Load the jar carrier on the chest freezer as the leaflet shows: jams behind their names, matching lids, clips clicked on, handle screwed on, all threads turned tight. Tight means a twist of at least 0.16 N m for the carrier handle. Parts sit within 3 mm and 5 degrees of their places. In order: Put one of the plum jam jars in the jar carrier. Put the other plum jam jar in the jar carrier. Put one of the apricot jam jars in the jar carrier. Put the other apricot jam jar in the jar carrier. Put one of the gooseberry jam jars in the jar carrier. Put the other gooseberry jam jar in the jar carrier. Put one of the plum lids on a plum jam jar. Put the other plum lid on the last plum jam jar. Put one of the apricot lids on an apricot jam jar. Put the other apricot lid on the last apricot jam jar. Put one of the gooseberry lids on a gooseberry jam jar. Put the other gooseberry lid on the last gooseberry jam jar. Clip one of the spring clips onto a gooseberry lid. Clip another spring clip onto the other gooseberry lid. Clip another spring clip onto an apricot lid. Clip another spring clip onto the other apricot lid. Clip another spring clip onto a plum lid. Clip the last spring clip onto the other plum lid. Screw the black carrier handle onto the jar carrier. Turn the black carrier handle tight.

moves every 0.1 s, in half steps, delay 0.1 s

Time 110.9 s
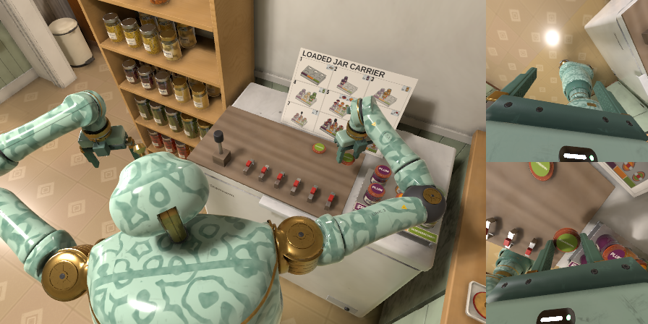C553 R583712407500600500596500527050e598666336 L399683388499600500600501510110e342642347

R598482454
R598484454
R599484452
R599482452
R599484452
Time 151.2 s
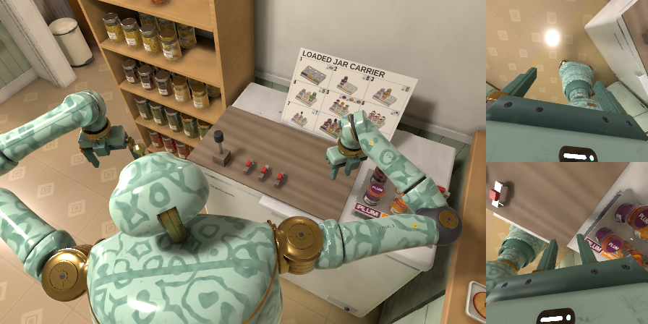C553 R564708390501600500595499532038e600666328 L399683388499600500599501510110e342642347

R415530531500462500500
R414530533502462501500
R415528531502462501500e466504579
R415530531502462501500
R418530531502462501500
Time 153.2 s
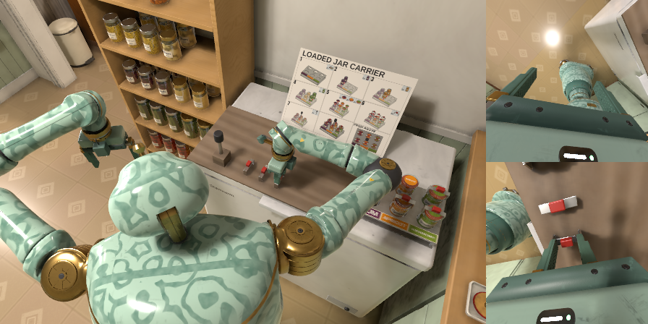C553 R522732405500600500548500588038e583674365 L399683388499600500600501510110e342642347

R498500499500500500472
hold
hold
hold
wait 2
R506478499500516500500
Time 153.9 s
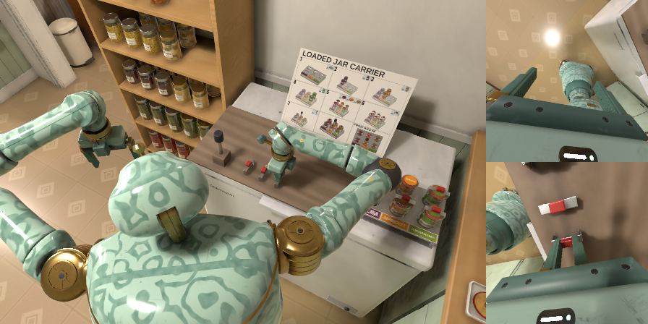C553 R522732405500600500548500588021e583674365 L399683388499600500600501510110e342642347

R515458497500532500500
R543448492500538500500
R571448486500538500500
R591452484498538499500
R599458483498538499500
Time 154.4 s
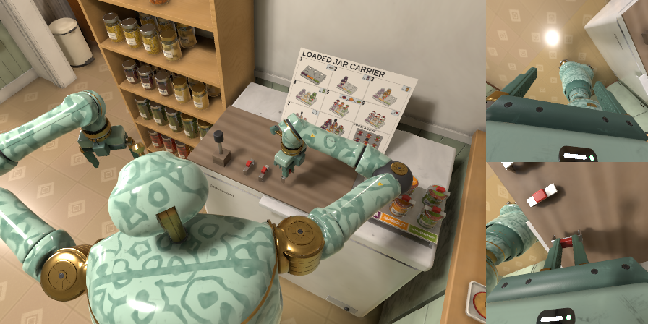C553 R533721404499600501572500570021e590669355 L399683388499600500600501510110e342642347

R602464483498538499500
R605468483498538499500
R608468482501538498500
R608470482501538498500
R606472481498538499500
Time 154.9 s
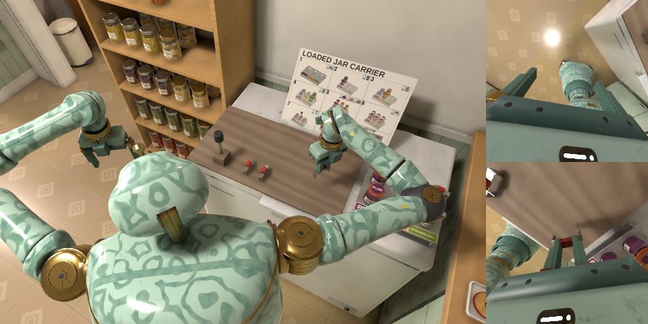C553 R562711399499600501592500540021e599666334 L399683388499600500600501510110e342642347

R608472482498536499500
R608472482500536497500
R608472482500538497500e506502464
R608472482500538497500e503504474
R609474484498538499500e501502483
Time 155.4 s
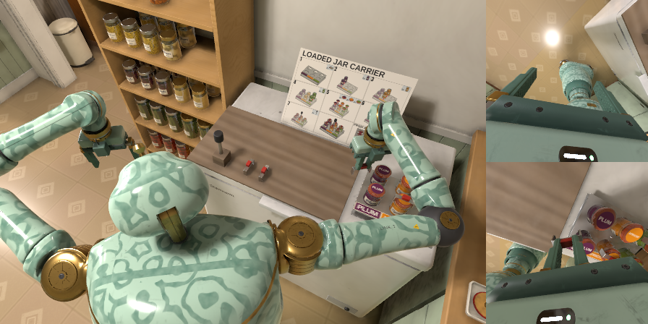C553 R588704395499600500600501509021e600665325 L399683388499600500600501510110e342642347

R611478482498538499500e502500488
R609486481500538497500
R602500483500538497500
R588514487500536497500
R559524491500536497500
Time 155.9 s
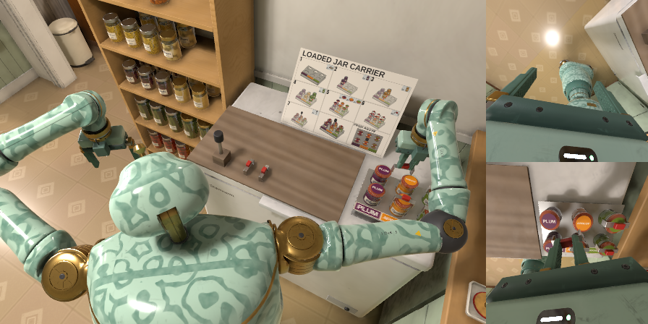C553 R616700390499600500596501473021e600665322 L399683388499600500600501510110e342642347

R532530495500534497500
R513520497500522497500
R503506500
R500500500500502500500
hold
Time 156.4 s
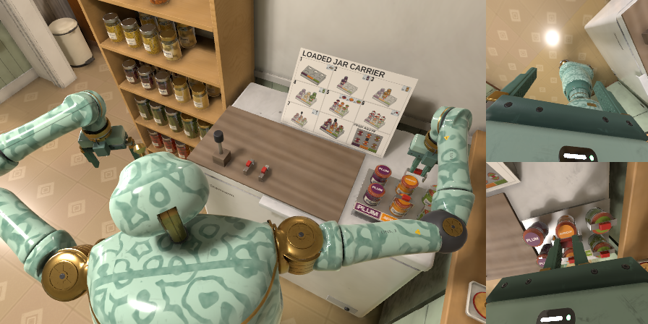C553 R625705389500600500587500451021e600665322 L399683388499600500599501510110e342642347

R498502499
R497510500
R496522499
R496532499
R498538499
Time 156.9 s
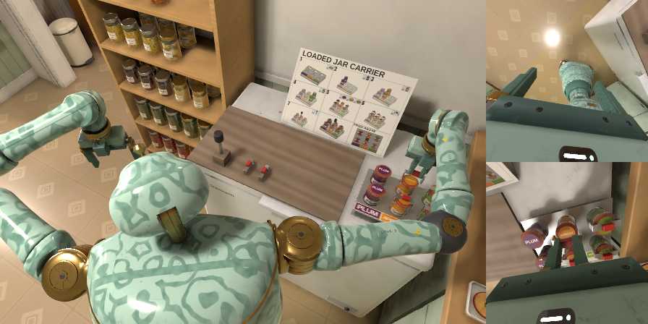C553 R624710389500600499587500451021e601666321 L399683388499600500600501510110e342642347

R500532500
R501522498
R500516497
R498516499502500501500
R498518499
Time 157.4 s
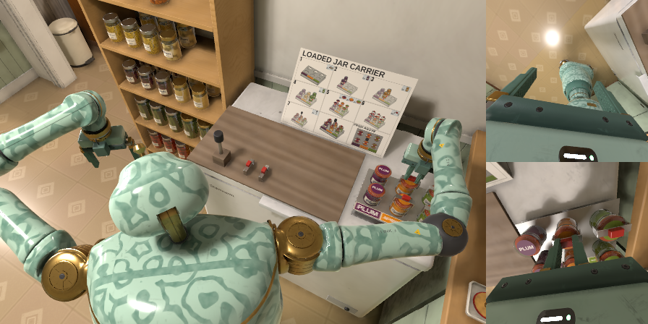C553 R624715389500600501587500451021e601666320 L399683388499600500600501510110e342642347

R498520499
R501514498
R501506498
R500498500
R500490500
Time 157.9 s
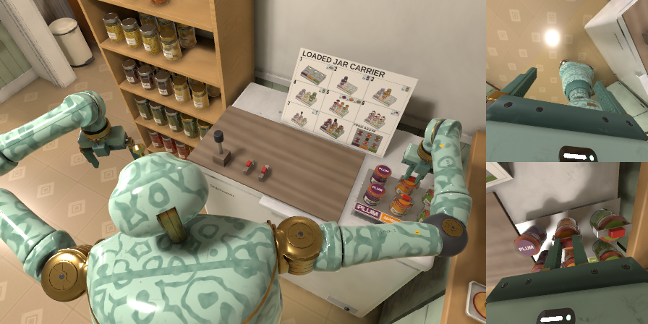C553 R624716389500600500587500451021e601666320 L399683388499600500599501510110e342642347

R500488500
hold
hold
hold
R500500497
R500504497
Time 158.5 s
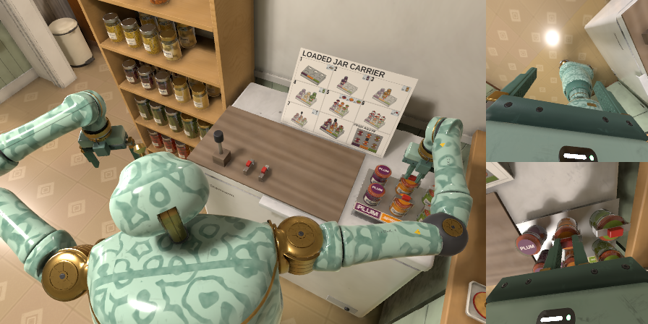C553 R625715389500600500587500451021e601666320 L399683388499600500599501510110e342642347

R501504498
R500502500500500500513
hold
hold
hold
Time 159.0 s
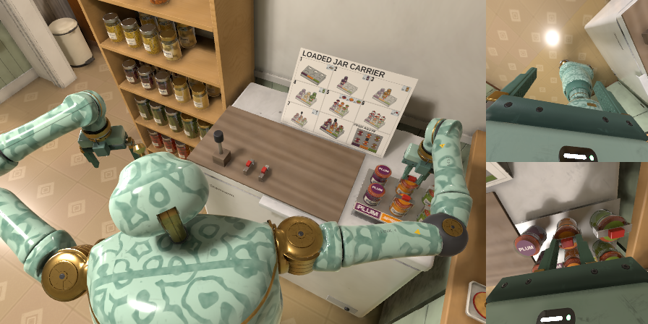C553 R625716389500600500587500451034e601666320 L399683388499600500600501510110e342642347

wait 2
R498480499
R494456501500498500504
R479436503500486500500
R460428508498472499500
R435438513498466499500
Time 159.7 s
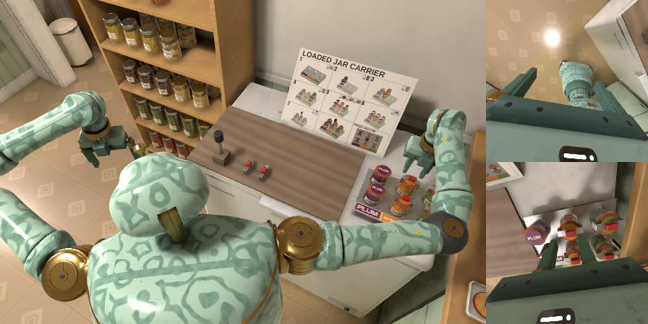C553 R620703390500600500592500460038e600665321 L399683388499600500599501510110e342642347

R412460518500464500500
R400482521500464500500
R395500520499466502500
R395514520499466502500
R398520520499464502500
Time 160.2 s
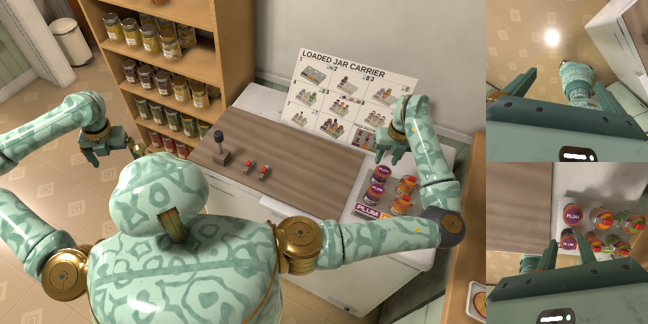C553 R594699395501600500600499492038e600664325 L399683388499600500599501510110e342642347

R398524520499464502500
R395528520500464503500
R395528520500464503500
R398526520500466503500e489504551
R398526520499466502500e484500557 Le501498498
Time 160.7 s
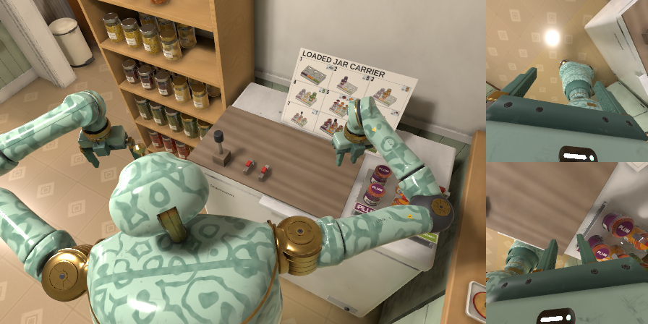C553 R567706401500600500597500525038e598666337 L399683388499600500599501510110e342642347

R398526520499466502500
R400526521502464501500
R401528520500464503500
R399526518500466503500
R398526520500466500500
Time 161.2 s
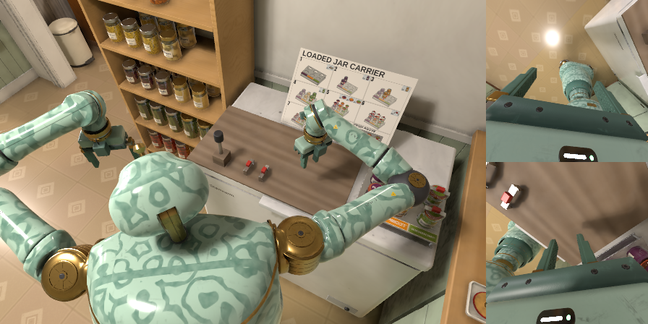C553 R543713406500600500586500552038e592668351 L399683388499600500600501510110e342642347

R398528520500464500500
R401528520500466503500
R409528519500466503500
R419528516502466501500
R439524512502466501500
